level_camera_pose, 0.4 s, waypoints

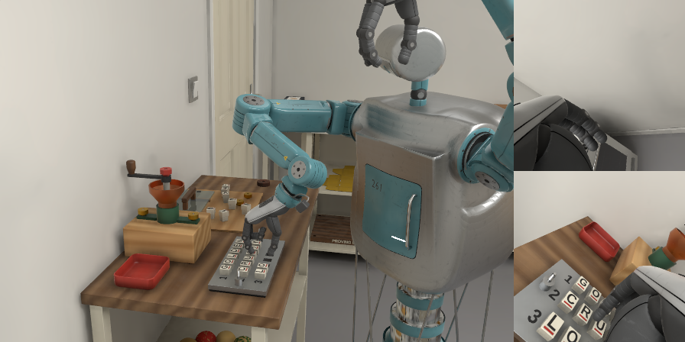R 14 550 1119, 1 100 -1, -98 1 21, 18, tips 15 24 124, 15 70 125, 6 44 71. L 194 65 778, 0 100 0, 88 0 47, 45, tips 15 -17 124, 21 -77 125, 4 -77 125. Base. Camera 1471, 0 30 95, 100 -1 0
R503637530501600499402501521018t500500500i500500500m500500500 L549516444500600500588500547045t500500500i500500500m500500500 B500500500

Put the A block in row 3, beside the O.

R489629567500600499406501534018m500500503 L549516445500600500588500547045
